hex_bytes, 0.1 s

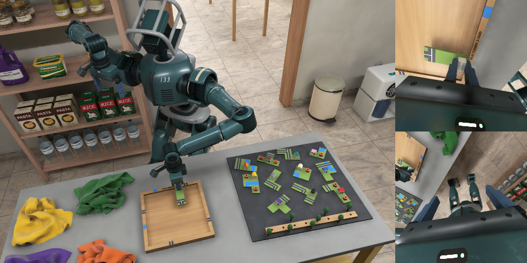R -406 685 987, 0 100 0, -87 0 49, 110. L -160 1025 756, 1 100 0, -20 0 98, 17. Base. Camera 1090, -5 69 72, 100 8 0

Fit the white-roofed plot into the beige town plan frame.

80080080080080080000080680D835812807801FF0800800800
